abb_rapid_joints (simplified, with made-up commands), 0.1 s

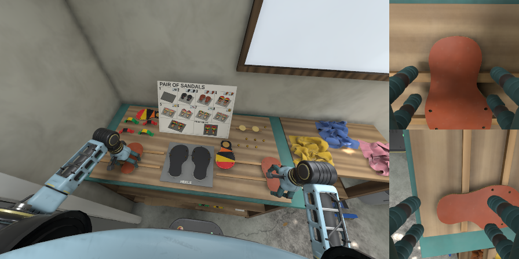R joints -21 16 11 127 20 -98 1, 340 -317 954, 17 1 -99, 99 0 17, 73, tips 19 -45 131, 19 45 131, -19 45 131, -19 -45 131. L joints -4 43 -8 99 42 -86 -79, 383 378 897, 0 0 -100, 1 100 0, 79, tips 19 48 131, 19 -48 131, -19 -48 131, -19 48 131. Torso joints 874. Base. Head 6 53. Camera 125 9 1566, 60 7 -80, 11 -99 0
T_ROB_R: MoveAbsJ [-20.7,16.0,10.8,126.5,20.1,-97.6,1.5], v10, fine, tool0;
T_ROB_R: g_MoveTo 73.5;
T_ROB_R: Set_thumb [18.5,-44.9,131.1];
T_ROB_R: Set_index [18.6,44.8,131.3];
T_ROB_R: Set_middle [-18.6,45.0,131.1];
T_ROB_R: Set_ring [-18.6,-45.2,131.1];
T_ROB_L: MoveAbsJ [-4.5,43.5,-8.3,98.6,42.0,-86.0,-78.8], v10, fine, tool0;
T_ROB_L: g_MoveTo 79.4;
T_ROB_L: Set_thumb [18.6,47.8,131.1];
T_ROB_L: Set_index [18.6,-47.8,131.1];
T_ROB_L: Set_middle [-18.6,-47.6,131.4];
T_ROB_L: Set_ring [-18.6,48.1,131.2];
Set_torso [874.0];
Set_base [0.0,0.0,0.0];
Set_head [6.4,53.1];

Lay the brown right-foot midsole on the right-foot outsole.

T_ROB_R: MoveAbsJ [-20.7,16.0,10.8,126.6,20.1,-97.5,1.5], v10, fine, tool0;
T_ROB_R: g_MoveTo 73.9;
T_ROB_R: Set_thumb [18.5,-44.7,131.1];
T_ROB_R: Set_index [18.6,45.2,131.3];
T_ROB_R: Set_middle [-18.6,45.3,131.1];
T_ROB_R: Set_ring [-18.6,-45.7,131.2];
T_ROB_L: MoveAbsJ [-4.7,42.5,-9.2,96.5,40.8,-83.5,-79.2], v100, fine, tool0;
T_ROB_L: Set_thumb [18.6,48.0,131.1];
T_ROB_L: Set_index [18.6,-48.2,131.1];
T_ROB_L: Set_middle [-18.6,-47.9,131.3];
T_ROB_L: Set_ring [-18.6,48.4,131.2];
Set_base [0.0,0.1,0.0];
